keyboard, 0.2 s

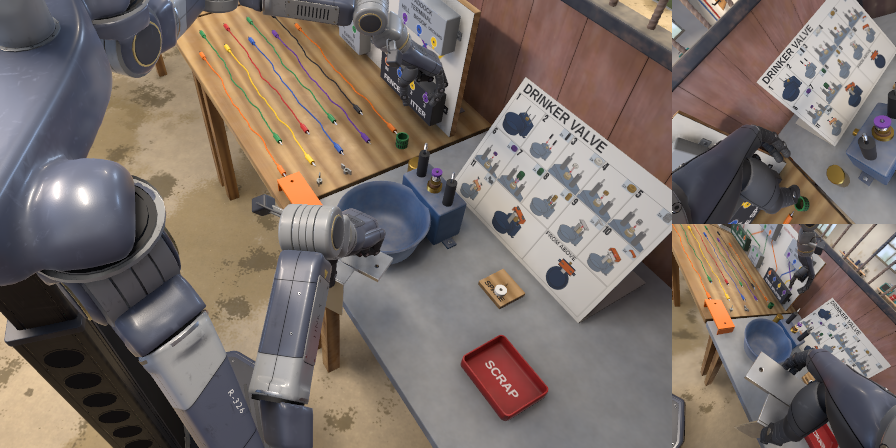R 13 745 532, 0 100 0, 52 0 85, 83, tips 15 -2 125, 24 96 126, 6 96 126, -10 43 56, -22 42 51. L 178 765 971, 0 100 0, -99 0 -13, 40, tips 15 -19 125, 23 -74 126, 6 -74 125, -10 -41 65, -22 -39 60. Base. Camera 978, 0 78 63, 100 1 0

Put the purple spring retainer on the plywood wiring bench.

R> x15 L> d8 r4 s44 e5 x1
